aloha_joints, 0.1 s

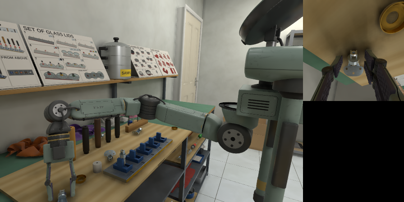R joints 2 99 -90 73 -60 87 106, 661 401 39, -30 22 -93, -58 -81 0, 46. Torso joints 619. Base. Camera 190 706 427, 47 -86 -19, -87 -49 3
[0.042, 1.727, -1.565, 1.269, -1.055, 1.515, 1.853, 0.39, 0.619, 0.000, 0.000, 0.000]

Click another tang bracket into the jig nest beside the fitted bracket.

[0.041, 1.727, -1.565, 1.266, -1.055, 1.515, 1.852, 0.05, 0.619, 0.000, 0.000, 0.000]
